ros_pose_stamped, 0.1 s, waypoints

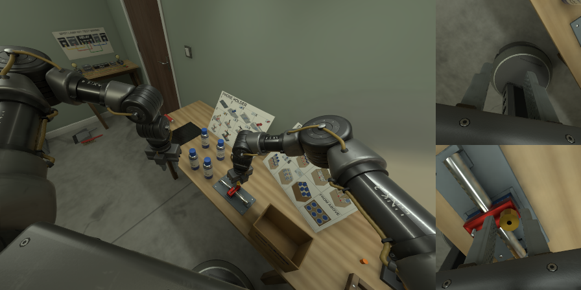R 518 14 71, 0 0 -100, 66 -75 0, 31. L 420 289 242, 0 -1 -100, 14 -99 1, 39. Base. Camera 129 20 727, 68 17 -71, 24 -97 0
right_pose: {position: {x: 0.5180, y: 0.0140, z: 0.0708}, orientation: {x: 0.936, y: 0.353, z: 0.001, w: 0.002}}
right_gripper: {position: 0.0306}
left_pose: {position: {x: 0.4196, y: 0.2894, z: 0.2419}, orientation: {x: 0.997, y: 0.072, z: 0.000, w: 0.003}}
left_gripper: {position: 0.0393}
base: {forward: 0.0000, left: 0.0000, turn_left: 0.000}

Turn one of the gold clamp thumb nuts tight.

right_pose: {position: {x: 0.5184, y: 0.0135, z: 0.0712}, orientation: {x: 0.686, y: 0.727, z: 0.001, w: 0.001}}
left_pose: {position: {x: 0.4197, y: 0.2889, z: 0.2423}, orientation: {x: 0.997, y: 0.077, z: 0.000, w: 0.002}}
